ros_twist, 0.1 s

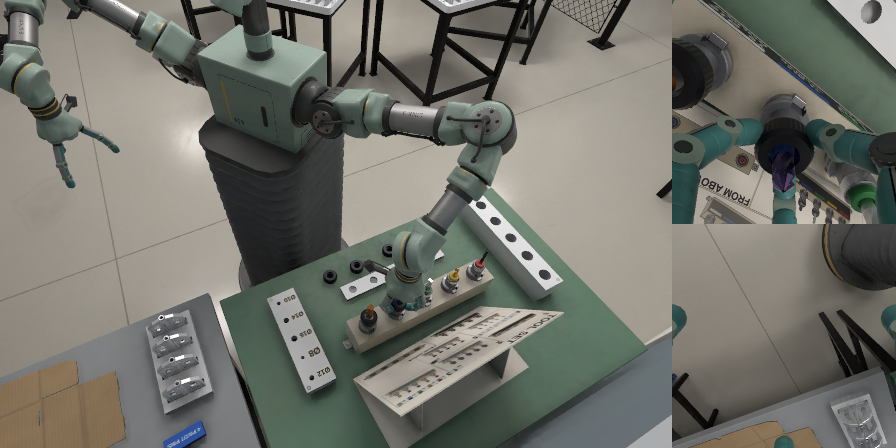R 397 -334 319, 0 0 -100, 0 100 0, 142, tips 0 -82 147, 71 41 147, -71 41 147. L 272 534 137, 0 0 -100, -83 -56 0, 35, tips 0 26 146, 22 -12 147, -22 -12 147. Base. Camera 724 598 1044, -52 -28 -80, -49 87 1

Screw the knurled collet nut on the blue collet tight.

right_twist: {linear: {x: 0.000, y: 0.000, z: 0.000}, angular: {x: 0.00, y: 0.00, z: 0.00}}
right_gripper: {position: 0.142}
right_thumb: {thumb_x: 0.000, thumb_y: 0.000, thumb_z: 0.000}
right_index: {index_x: 0.000, index_y: 0.000, index_z: 0.000}
right_middle: {middle_x: 0.000, middle_y: 0.000, middle_z: 0.000}
left_twist: {linear: {x: 0.000, y: 0.000, z: 0.000}, angular: {x: 0.00, y: 0.00, z: 0.18}}
left_gripper: {position: 0.022}
left_thumb: {thumb_x: 0.000, thumb_y: 0.060, thumb_z: 0.020}
left_index: {index_x: 0.060, index_y: -0.040, index_z: 0.030}
left_middle: {middle_x: -0.070, middle_y: -0.040, middle_z: 0.040}
cmd_vel: {linear: {x: 0.000, y: 0.000}, angular: {z: 0.00}}
